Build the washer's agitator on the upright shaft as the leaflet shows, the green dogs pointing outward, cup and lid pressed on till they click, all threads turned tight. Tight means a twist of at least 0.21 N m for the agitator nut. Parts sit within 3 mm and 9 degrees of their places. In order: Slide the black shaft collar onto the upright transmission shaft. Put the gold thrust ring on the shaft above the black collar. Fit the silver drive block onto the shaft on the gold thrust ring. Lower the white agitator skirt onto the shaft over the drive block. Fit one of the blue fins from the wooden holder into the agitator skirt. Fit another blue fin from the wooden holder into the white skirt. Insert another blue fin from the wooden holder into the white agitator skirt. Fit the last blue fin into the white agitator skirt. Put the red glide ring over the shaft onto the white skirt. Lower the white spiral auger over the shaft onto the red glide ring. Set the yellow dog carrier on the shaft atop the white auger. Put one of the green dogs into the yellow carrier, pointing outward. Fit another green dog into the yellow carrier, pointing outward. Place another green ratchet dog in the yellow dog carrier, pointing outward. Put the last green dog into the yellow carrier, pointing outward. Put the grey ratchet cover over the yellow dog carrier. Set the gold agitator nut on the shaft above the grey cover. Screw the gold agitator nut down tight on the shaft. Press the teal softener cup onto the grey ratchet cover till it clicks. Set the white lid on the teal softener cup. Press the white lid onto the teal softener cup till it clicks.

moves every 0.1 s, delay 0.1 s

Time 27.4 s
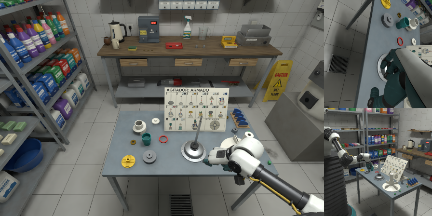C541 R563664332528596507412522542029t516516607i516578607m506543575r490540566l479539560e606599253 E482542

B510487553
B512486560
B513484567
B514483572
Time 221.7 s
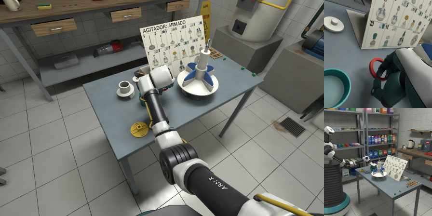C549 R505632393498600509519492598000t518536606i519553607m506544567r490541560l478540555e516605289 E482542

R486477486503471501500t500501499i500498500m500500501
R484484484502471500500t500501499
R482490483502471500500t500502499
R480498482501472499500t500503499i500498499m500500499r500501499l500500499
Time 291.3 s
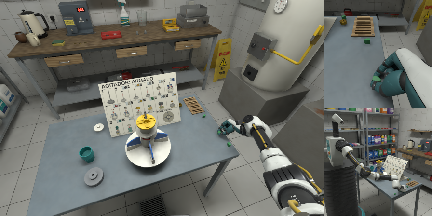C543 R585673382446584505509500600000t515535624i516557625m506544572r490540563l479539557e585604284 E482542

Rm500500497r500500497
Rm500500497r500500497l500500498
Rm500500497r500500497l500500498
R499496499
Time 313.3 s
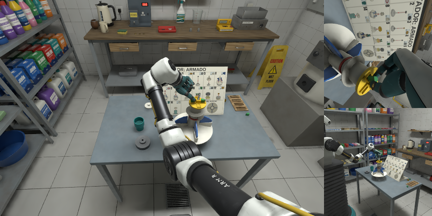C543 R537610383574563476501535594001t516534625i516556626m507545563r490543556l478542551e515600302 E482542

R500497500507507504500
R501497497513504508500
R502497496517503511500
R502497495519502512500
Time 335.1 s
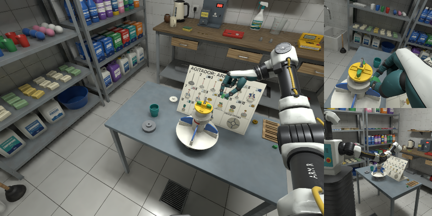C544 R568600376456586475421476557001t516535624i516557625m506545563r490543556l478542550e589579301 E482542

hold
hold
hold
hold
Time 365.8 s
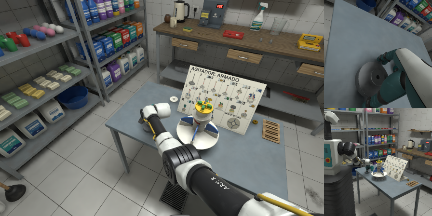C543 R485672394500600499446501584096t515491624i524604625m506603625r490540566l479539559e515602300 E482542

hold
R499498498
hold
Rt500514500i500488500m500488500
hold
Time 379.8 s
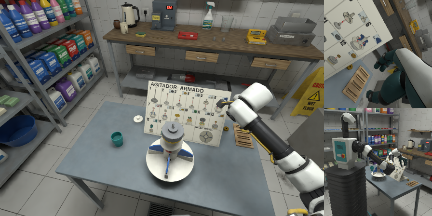C543 R590622367530595498512499599052t515513624i524579626m506580625r490540566l478539560e600598271 E482542

R526543520493501513500t500504500m500497500
R519546525496494513500t500508499i499495499m500496499r500500499l501500499
R513547527499490513500t500501500i500500499m500499500
R507547529503486511500i500501500
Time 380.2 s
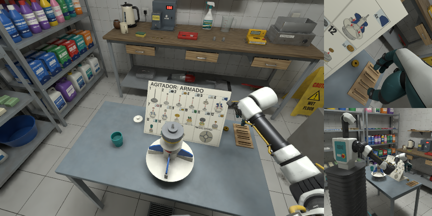C543 R599639375514598489511510599040t515519624i523574625m506575625r490540566l479539560e597599275 E482542

R503547529506485510500
R500544526508486508500
R499537522508488506500
R498523514l500500501
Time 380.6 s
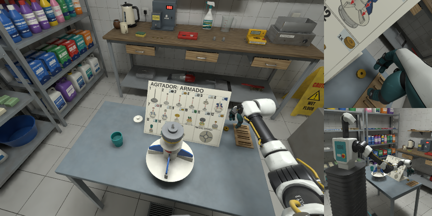C543 R601657385502600496492504600044t515517624i524576625m506576625r490540566l479539559e587602283 E482542

R498508506503497501500
R499499500
hold
hold
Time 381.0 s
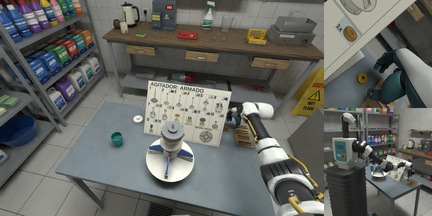C543 R600661388500600500488500599044t515517624i524576625m506576625r490540566l479539560e583602288 E482542

R495509500501499500500
R491519501
R489525501
R492521501
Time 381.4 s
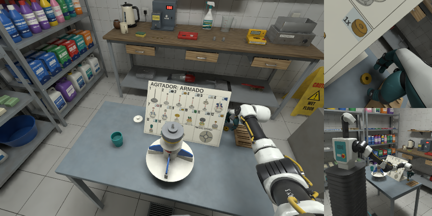C543 R599666389500600500487500599044t515517624i524576625m506576625r490540566l479539560e581603289 E482542

R494516500
R496512499
R498506498
R499502498
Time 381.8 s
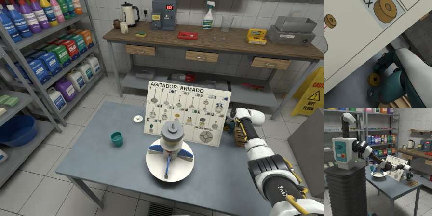C543 R597673389500600500487500599044t515517624i524576625m506576625r490540566l479539560e576604292 E482542

hold
hold
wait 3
R499496498
hold
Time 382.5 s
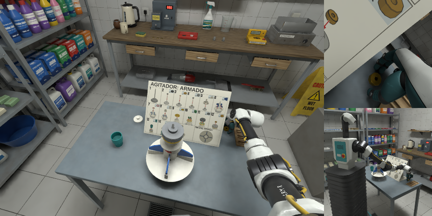C543 R597674389500600500487500599044t515517624i524576625m506576625r490540566l479539560e576604292 E482542

R500497498
hold
hold
hold
Rt500512500i500488500m500488500
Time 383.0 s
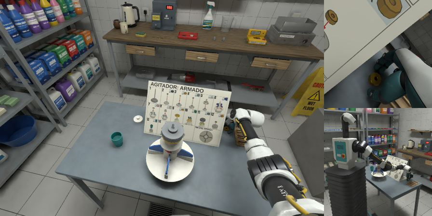C543 R597674389500600500487500599044t515517624i524576625m506576625r490540566l479539560e576604292 E482542

hold
Rt500512500i500487500m500488500
Ri500494500m500495500
Rt500501499i500498499m500500499
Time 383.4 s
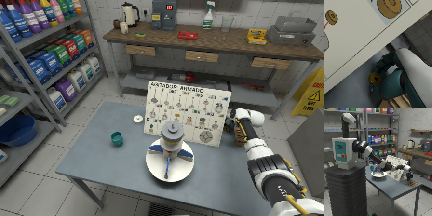C543 R597674389500600500487500599023t515527625i524565626m506564626r490540566l479539560e576604292 E482542

Rt501510497i499496498m500497498r500500499l500500499
Rt502518494i498492497m500493497r500500497l500500497
Rt502522493i498489497m500491497l501500497
Ri498488496r500500497
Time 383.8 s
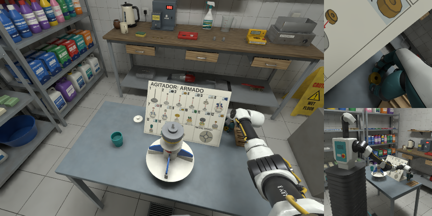C543 R597674389500600500487500599021t515528624i524565626m506564625r490540564l479539558e576604292 E482542

Ri498487496m500491496r500500497l501501497
hold
Rr500500497l500500498
Rr500501497l500500498
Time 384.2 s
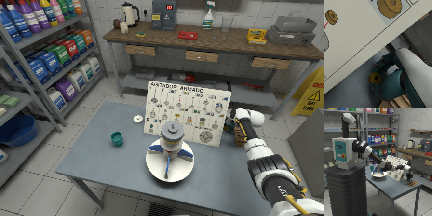C543 R597674389500600500487500599020t515528624i524565625m507563625r490540560l479540555e576604292 E482542

R499495499
R499486499m499491497r500501498l500501498
R500474499
R504459499500501501500
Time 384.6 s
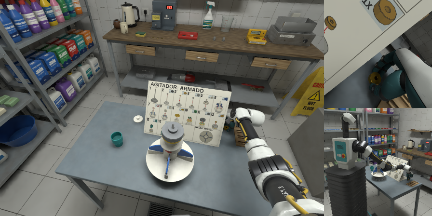C543 R597671389500600500487500599020t515528624i524565625m506563625r490541558l479541553e576604291 E482542

R508449500500501502500r499501499l500501499
R512441502500500503500
R512439503500498502500
R509437504500497501500r500502499
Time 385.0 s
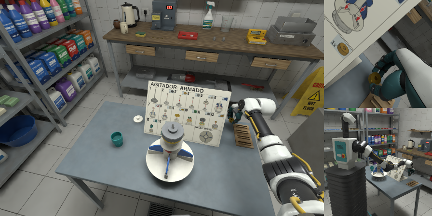C543 R600653390498600500487499599020t515528624i524565625m506563625r490542557l478542552e584601288 E482542

R506437504500496499500
R504436505500495499500
R503436505500494499500
R501435505501494499500
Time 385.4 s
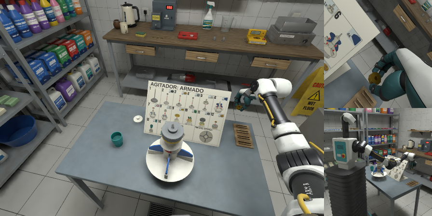C543 R603630392498600500482499598020t515528624i524565625m506563625r490543556l478542551e591593290 E482542

R498436504501494499500
R495437505502493500500
R490439506502492500500
R484445507502490500500
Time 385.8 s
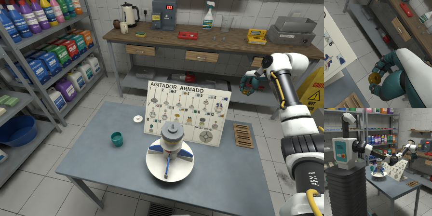C543 R602606395499600502473498596020t515528624i524565625m506563625r490543556l478542551e592584296 E482542

R480455506501490499500
R484473504501493500500
R492487501
hold
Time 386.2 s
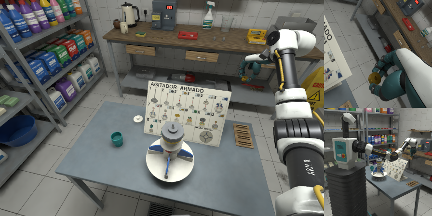C543 R596592397499600504463496593020t515528624i524565625m506563625r490543556l478542551e587577304 E482542

R500498497500500500500
hold
R499498498
B500502499
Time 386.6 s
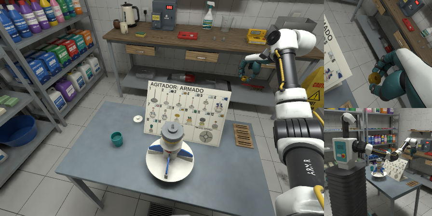C543 R596592397499600504463496593020t515528624i524565625m506563625r490543556l478542551e586577304 E482542

B500507496
B501515492
B502523488
B503532484
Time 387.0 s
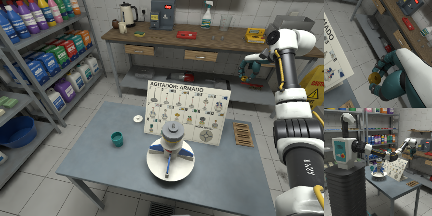C544 R596592397499600503463496593020t515528624i524565625m506563625r490543556l478542551e586577305 E482542

B503539479
B504546475
B505552472
B505558469
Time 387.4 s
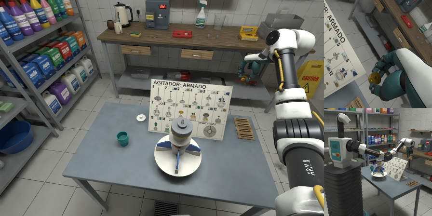C543 R596592397499600504463496593020t515528624i524565625m506563625r490543556l478542551e587577306 E482542

B506563467
B506567465
B507570463
B507572461
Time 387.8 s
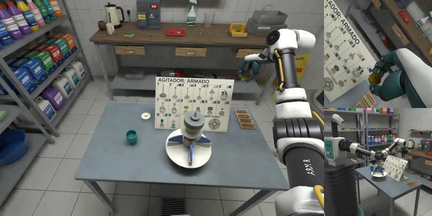C543 R596592397499600504463496593020t515528624i524565625m506563625r490543556l478542551e588577306 E482542

B507574460
B507575460
B508574460
B508573461
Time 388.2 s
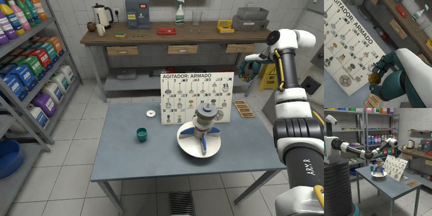C543 R596592397499600504463496593020t515528624i524565625m506563625r490543556l478542551e589577307 E482542

B507571462
B506569463
B506564465
B506560467
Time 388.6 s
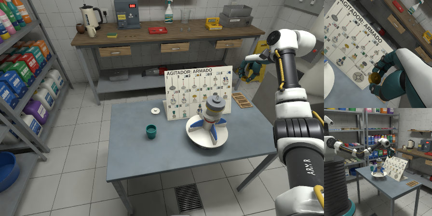C543 R597592397499600504463496593020t515528624i524565625m506563625r490543556l478542551e589577307 E482542

B505555471
B504549474
B503542478
B503535481
